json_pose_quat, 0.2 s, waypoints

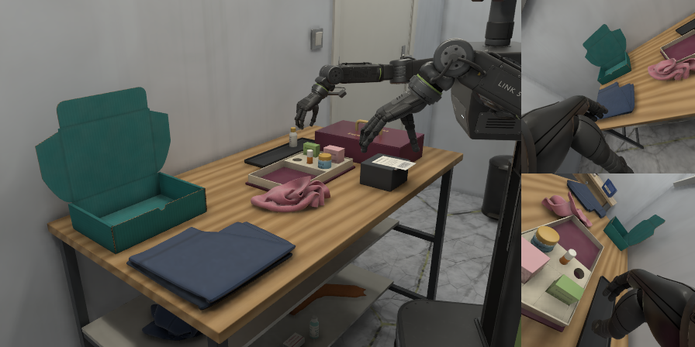R 588 -257 933, 15 -10 -98, 66 75 3, 38, tips 13 14 104, 20 65 106, 5 65 106, -9 34 56, -18 33 50. L 345 453 1087, 0 0 -100, -100 0 0, 81, tips 13 10 103, 18 -89 104, 3 -90 105, -11 -90 102, -24 -88 86. Base. Camera 420 1355 1376, 19 -91 -36, -98 -20 -3
{"right": {"position": [0.588, -0.257, 0.933], "rotation": [0.088, 0.356, 0.930, -0.017], "gripper": 0.038, "thumb": [0.013, 0.014, 0.104], "index": [0.020, 0.065, 0.106], "middle": [0.005, 0.065, 0.106], "ring": [-0.009, 0.034, 0.056], "little": [-0.018, 0.033, 0.050]}, "left": {"position": [0.345, 0.453, 1.087], "rotation": [0.000, 0.707, -0.708, 0.002], "gripper": 0.081, "thumb": [0.013, 0.010, 0.103], "index": [0.018, -0.089, 0.104], "middle": [0.003, -0.090, 0.105], "ring": [-0.011, -0.090, 0.102], "little": [-0.024, -0.088, 0.086]}, "base": [0.000, 0.000, 0.000]}

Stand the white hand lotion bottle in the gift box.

{"right": {"position": [0.607, -0.294, 0.933], "rotation": [0.030, 0.434, 0.901, -0.003], "gripper": 0.039, "thumb": [0.013, 0.013, 0.105]}}
